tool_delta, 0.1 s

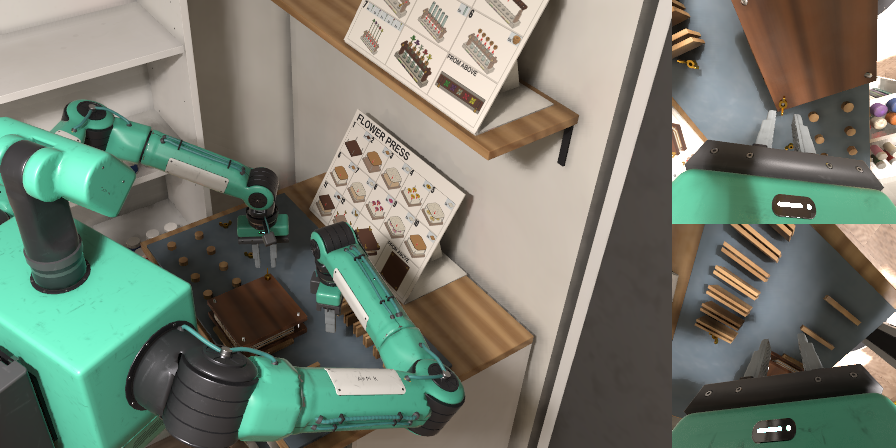R -1 1240 1177, 0 100 0, -21 0 -98, 41. L -156 1260 1373, 0 100 0, -100 0 -6, 24. Base. Camera 1366, 0 64 77, 100 0 0

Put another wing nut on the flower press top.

R500500500 L456519496500500468500 B500500500
